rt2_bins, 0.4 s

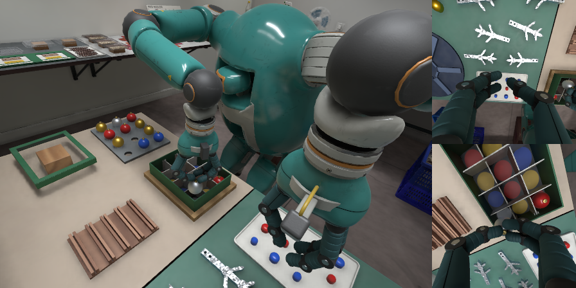R 381 173 87, 1 -2 -100, -97 24 -2, 0, tips 0 -10 130, 12 5 130, -12 9 132. L 403 441 208, 0 0 -100, 21 -98 0, 7, tips 0 13 146, 12 -12 147, -12 -12 146. Base. Camera 601 502 478, -52 -63 -58, -81 58 10

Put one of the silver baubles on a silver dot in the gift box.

0 128 128 121 128 128 128 255 128 128 128 128 128 128 128 128 128 128 128 128 128 128 128 241 128 128 128 128 128 128 128 128 128 128 128 128
